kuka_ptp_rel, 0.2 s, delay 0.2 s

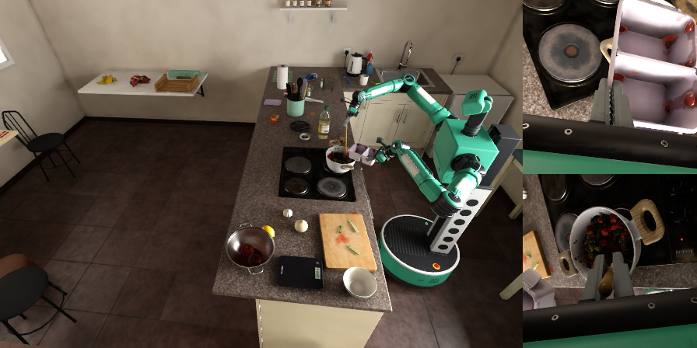R joints 123 34 -122 81 -45 51 32, 732 -149 272, 31 50 -81, 6 -86 -51, 8. L joints 107 61 -89 123 80 -63 -134, 582 200 264, 60 -34 -72, -41 -91 8, 2. Torso joints 630. Base. Camera 835 1632 1305, 21 -73 -65, -97 -25 -3

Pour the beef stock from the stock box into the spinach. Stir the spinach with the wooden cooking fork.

R: PTP_REL {A1 -2.97, A2 -0.72, A3 1.53, A4 -2.70, A5 1.35, A6 -2.30, A7 0.41}
R: GRIP(0.4)
L: PTP_REL {A1 0.07, A2 0.04, A3 0.03, A4 0.14, A5 -0.01, A6 -0.06, A7 0.10}
L: GRIP(0.0)
